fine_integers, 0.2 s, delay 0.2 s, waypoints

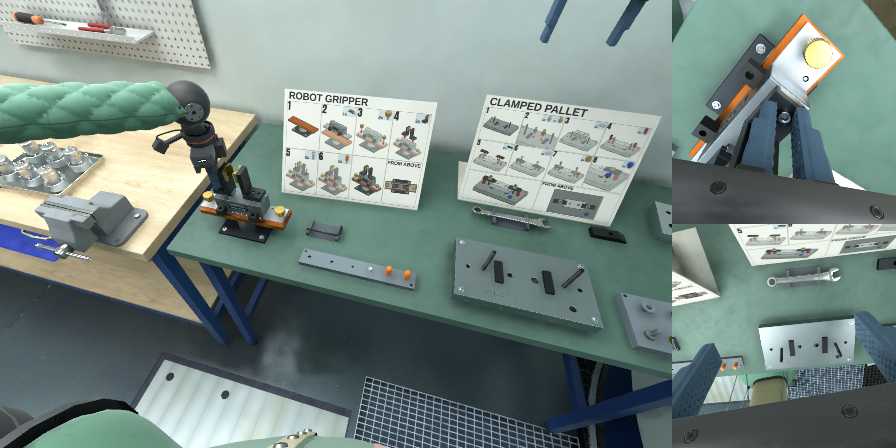R 860 -348 1329, 0 0 -100, 0 -100 0, 110. L 690 400 1016, 0 0 -100, 93 36 0, 14. Base. Head 8 49. Camera 142 13 1556, 64 10 -76, 15 -99 0
86037,-34833,132869,31397,-1,-32,11000,69008,40014,101590,17768,25888,-45,1390,0,0,0,1481,8612

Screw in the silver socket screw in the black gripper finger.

85987,-34800,132947,31405,-1,-13,11000,69055,40033,101557,17832,25904,-114,0,2,3,8,1479,8595
